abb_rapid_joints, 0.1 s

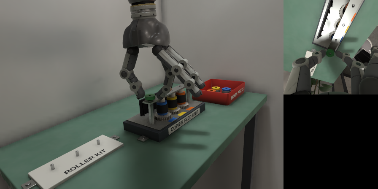R joints -45 41 -62 101 19 75 96, 601 7 122, -1 0 -100, -83 -55 1, 31, tips 0 -28 176, 30 121 160, 0 26 178, -30 120 161. Torso joints 686. Camera 180 319 276, 79 -54 -30, -58 -81 -9
MoveAbsJ [-45.4,41.4,-61.7,101.0,19.5,74.8,95.7], vmax, fine, tool0;
g_MoveTo 31.1;
Set_thumb [0.0,-28.3,175.9];
Set_index [30.3,121.2,159.6];
Set_middle [0.0,26.1,178.5];
Set_ring [-30.3,119.6,161.2];
Set_torso [686.0];

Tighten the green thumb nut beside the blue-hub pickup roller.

MoveAbsJ [-41.0,36.9,-54.2,101.1,14.7,70.8,75.8], vmax, fine, tool0;
g_MoveTo 30.9;
Set_thumb [0.0,-28.5,175.8];
Set_index [30.3,124.1,157.1];
Set_middle [0.0,25.8,178.5];
Set_ring [-30.3,124.5,157.5];
